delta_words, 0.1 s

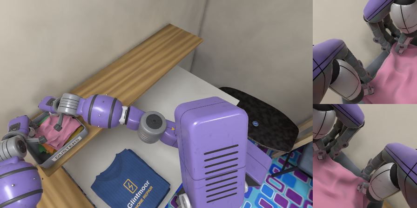R -449 629 366, -29 94 16, -88 -33 33, 0, tips 19 45 121, 23 61 126, 3 57 126, -12 51 121. L -507 630 296, -20 94 26, 46 33 -82, 0, tips 17 -34 123, 21 -49 125, 4 -47 125, -12 -47 122. Base. Camera 1826, 0 83 56, 100 0 0

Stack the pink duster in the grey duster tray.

R down 4 away 1 tipaway 0t502532480i496471486m502486493 L left 2 down 5 away 2 tipaway 0t505459477i496526485m501512492r500500500
